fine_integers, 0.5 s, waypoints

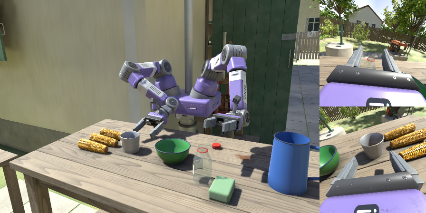R 567 18 855, 93 -17 -34, -18 -98 0, 94. L 663 373 972, 97 -17 17, -17 -99 0, 56. Camera 1402 572 1252, -84 -47 -27, -48 88 -4
56698,1757,85519,24773,-2218,17474,9400,66324,37312,97166,19394,-1683,22992,5600

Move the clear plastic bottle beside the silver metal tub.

56769,1726,85138,24776,-2218,17473,9400,67502,36902,94175,19289,-1676,23054,5600
